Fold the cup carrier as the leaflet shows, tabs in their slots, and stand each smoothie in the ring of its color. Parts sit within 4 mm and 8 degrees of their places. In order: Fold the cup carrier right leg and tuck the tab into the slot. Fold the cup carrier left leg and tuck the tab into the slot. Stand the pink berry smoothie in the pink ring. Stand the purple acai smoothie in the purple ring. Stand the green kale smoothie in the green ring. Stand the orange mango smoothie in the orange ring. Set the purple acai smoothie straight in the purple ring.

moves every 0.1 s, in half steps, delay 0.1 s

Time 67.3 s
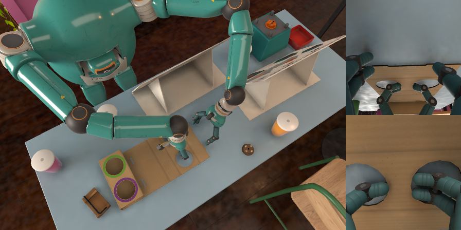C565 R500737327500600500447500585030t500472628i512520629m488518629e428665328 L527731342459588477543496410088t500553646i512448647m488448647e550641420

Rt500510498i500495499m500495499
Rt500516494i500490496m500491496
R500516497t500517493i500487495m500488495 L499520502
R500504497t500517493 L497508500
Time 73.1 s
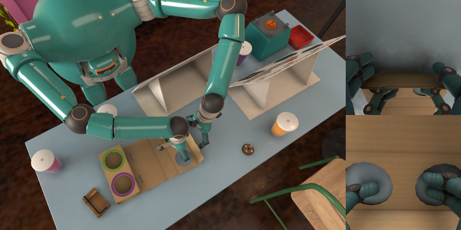C565 R500736326500600500449500586059t500460629i512534630m488538632e427663328 L519729338482598488543497410088t500553646i512448647m488448646e543629406

R490482490506520489500t500511500i500489498m500489497
R479488484512520481500t500511497i500490497m500490497
R469494481516520477500t500499500i500501501m500500499
R465498480517518475500t500498500m500502501e413510440
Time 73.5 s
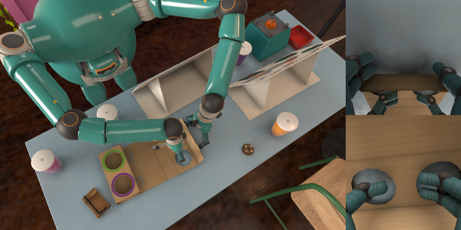C565 R498733324508600504462499592038t500472630i512525629m488528630e420663321 L519729338482598488543497410088t500553646i512448647m488448646e543629406

R466498481518516474500t500495500i500506502m500504501e411514448
R468504483518512471500e409524457
R469508484516508469500 L501500498501502498500
R473512486517504472500 L506506489504512495500
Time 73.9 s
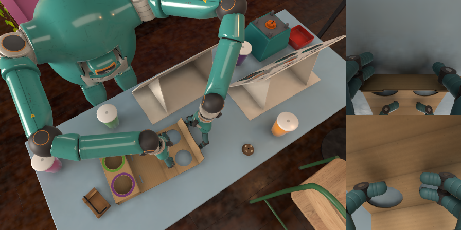C565 R492733321530595514472495596044t500469630i512530631m488530630e401666310 L519729338482598488543497410088t500553646i512448647m488448646e543629406

R479512488513500477500 L510510480505520491500
R488516493508500486500 L507514485506516489500
R497518498 L498510493505506491500
R500516500 L488506493503500492500
